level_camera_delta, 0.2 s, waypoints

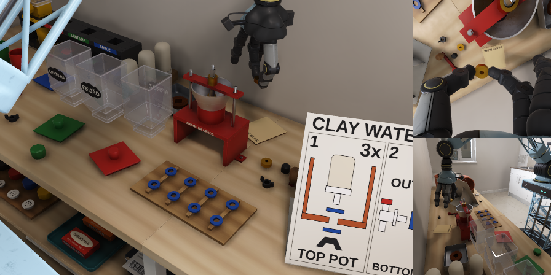R 140 512 954, 0 100 0, -27 0 96, 22, tips 0 -25 175, 30 99 175, 0 21 177, -30 95 176. Camera 728, 1 59 80, 100 -2 0

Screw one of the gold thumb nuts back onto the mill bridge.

R449455511499455501485t500511496i500497501m500483494r500500500
